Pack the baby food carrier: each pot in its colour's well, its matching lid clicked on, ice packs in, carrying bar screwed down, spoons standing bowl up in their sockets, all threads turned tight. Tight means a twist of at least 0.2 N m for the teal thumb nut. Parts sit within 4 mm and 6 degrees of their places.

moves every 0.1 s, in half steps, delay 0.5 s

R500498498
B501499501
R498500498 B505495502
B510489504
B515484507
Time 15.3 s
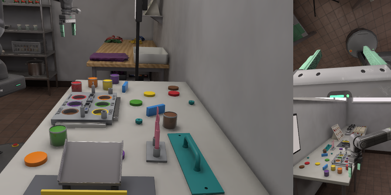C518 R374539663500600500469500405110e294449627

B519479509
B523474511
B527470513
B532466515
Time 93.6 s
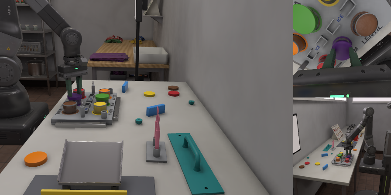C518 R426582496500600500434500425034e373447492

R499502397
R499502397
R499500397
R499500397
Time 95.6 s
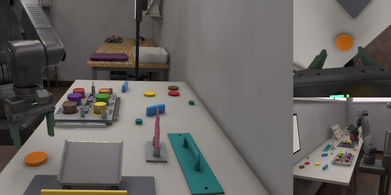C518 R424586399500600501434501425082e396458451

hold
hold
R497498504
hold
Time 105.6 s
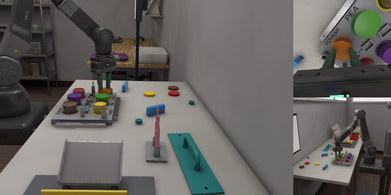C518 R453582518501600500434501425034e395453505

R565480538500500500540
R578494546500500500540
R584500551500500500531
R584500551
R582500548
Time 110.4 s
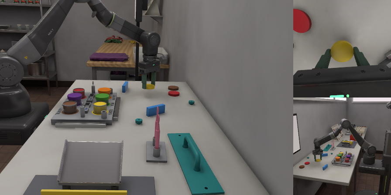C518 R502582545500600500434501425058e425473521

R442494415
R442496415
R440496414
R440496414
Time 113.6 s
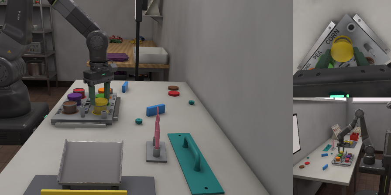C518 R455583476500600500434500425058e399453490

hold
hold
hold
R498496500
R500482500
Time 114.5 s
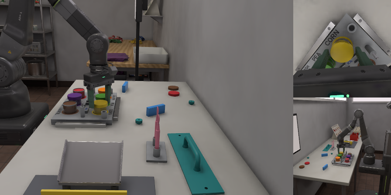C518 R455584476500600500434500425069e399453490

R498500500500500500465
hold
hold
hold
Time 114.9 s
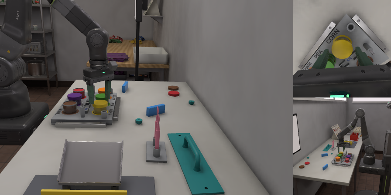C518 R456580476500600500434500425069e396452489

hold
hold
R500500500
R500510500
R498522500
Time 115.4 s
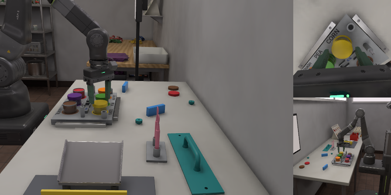C518 R455580476500600500434500425048e396452489

R498526500
R498530500
R498532500
hold
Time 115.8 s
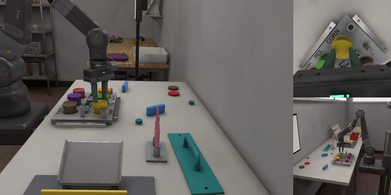C518 R456580476500600500434500425034e397452489

hold
R498536500
R498540500
hold
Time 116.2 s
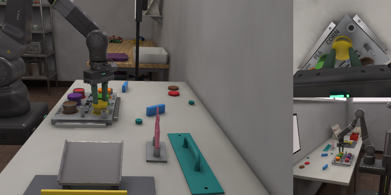C518 R456581476501600500434501425034e398452489

hold
R498516500
R498496500500498502535
R498492500
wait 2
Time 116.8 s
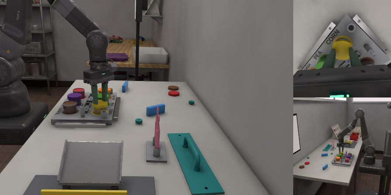C518 R456581476501600500434500425034e398452489

hold
hold
hold
R498508500
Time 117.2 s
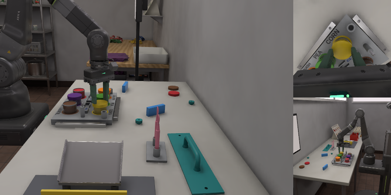C518 R456581476500600500435500424068e397452489

R500516500
R500518500
R498514500
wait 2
R498500502500500500486
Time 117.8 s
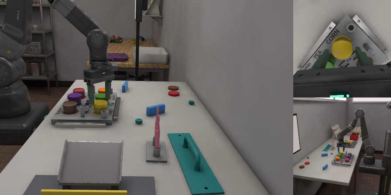C518 R455582476500600500435500424069e398452489

hold
hold
hold
hold
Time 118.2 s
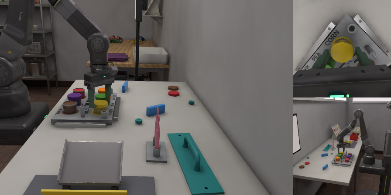C518 R456584476500600500435500424069e400453490

hold
hold
R500496500
R500494500
R498492500
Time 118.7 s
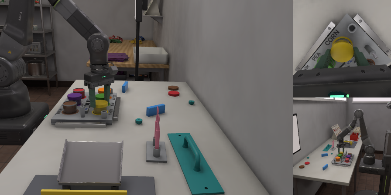C518 R455584476500600500435500424058e400453490

R498492500
hold
hold
R500498500
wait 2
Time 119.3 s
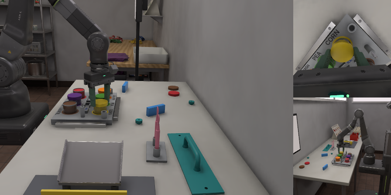C518 R455583476500600500435500424058e399452490

R500502502
R502506502
R501504504
R503500505
R503496505
R503492505
R504490503
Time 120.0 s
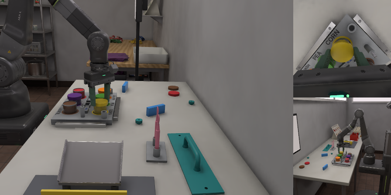C518 R456583476499600500435499424058e399453490

R504490503
R502490502
R502490502
hold
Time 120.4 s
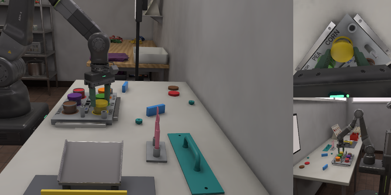C518 R456583477499600499435499424058e400453490

hold
hold
R498500500
R494502497
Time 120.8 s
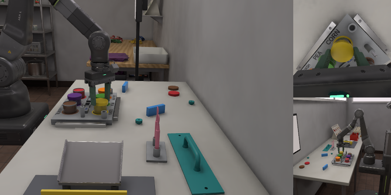C518 R456582477499600499435499424058e398452490

R494504497
R498504498
R498502500
hold
hold
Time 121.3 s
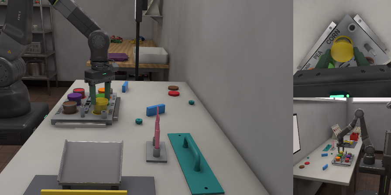C518 R456582477500600500435499424058e398452490

hold
hold
hold
hold
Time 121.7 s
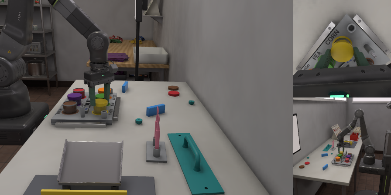C518 R455583476500600500435500424058e398452490

R498498500
hold
hold
R498506500504502499500
R498510500507502497500
R498506498
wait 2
R498502500500500500511
hold
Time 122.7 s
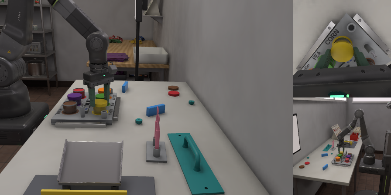C518 R455584476501600502434502425058e399453489

hold
hold
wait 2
R500496500
R500482500498498502500
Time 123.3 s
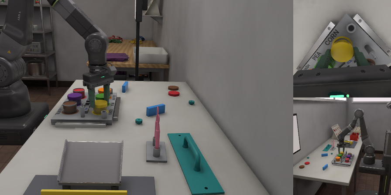C518 R455584476501600503434503425069e399453489

R498468500496498501500
R498476500496500501500
hold
hold
R498498500500500500465
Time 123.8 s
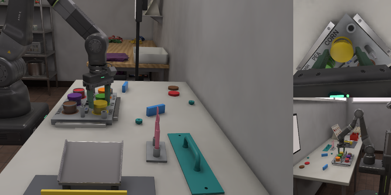C518 R455584476501600503434502424069e398452489

R498498500
hold
hold
hold
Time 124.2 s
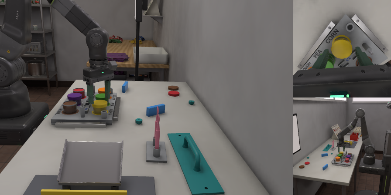C518 R455580476500600500435500424069e396452489

hold
R498502500
R498510500
R498520500
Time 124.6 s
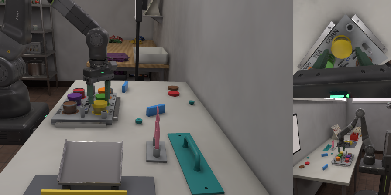C518 R455580476500600500435500424056e396451489

R500524502
R500528502
R500530502
hold
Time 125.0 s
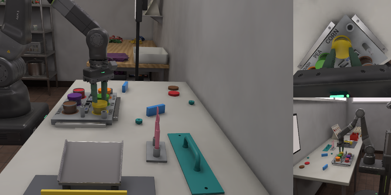C518 R455580476500600500435500424034e397452489

hold
R500510500
R500494500500500500535
R500492502500500500500
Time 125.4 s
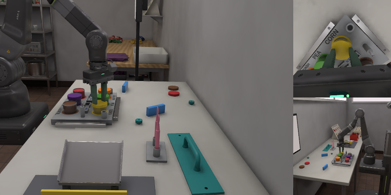C518 R455581476500600500435500424034e398452489

R498494502
R500496500
hold
hold
R498500500
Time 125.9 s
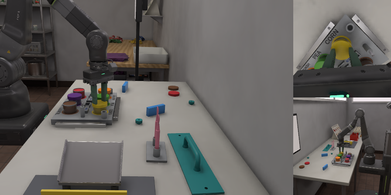C518 R455581476500600500435500424034e396452489

R498508500
R498518500
R500518500
R498514500
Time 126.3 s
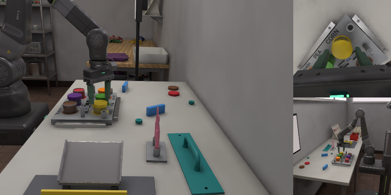C518 R455580476500600500435500424069e396452489

hold
hold
hold
R500500500500500500482
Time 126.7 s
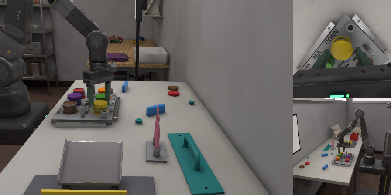C518 R455583476500600500435500424069e399453489

hold
hold
hold
hold
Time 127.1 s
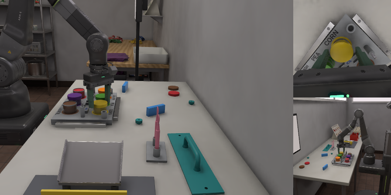C518 R455584476500600500435500424069e399453489

hold
R500500502500500500493
R501500504
R503498507
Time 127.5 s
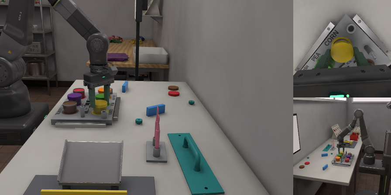C518 R455584476500600500435500424058e400453489

R505496507
R505494507
R507492509
R507490509
R505490507
R503490507
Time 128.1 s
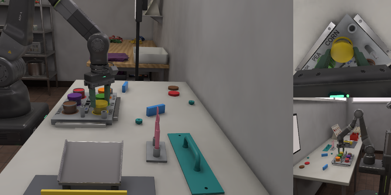C518 R456584476499600500435499424058e400453490

R503488507
hold
R503494505
hold
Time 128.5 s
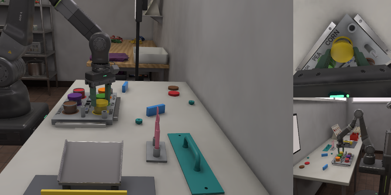C518 R456583477498600498435498424057e400453490

hold
R503502505
R503506507
R505510507
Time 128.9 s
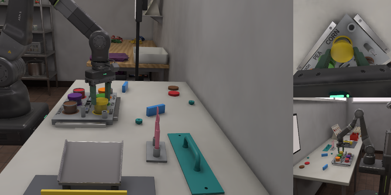C518 R456582477498600498435498424057e399452490

R505510507
R505506509
R505500509
R505490509
R505482507
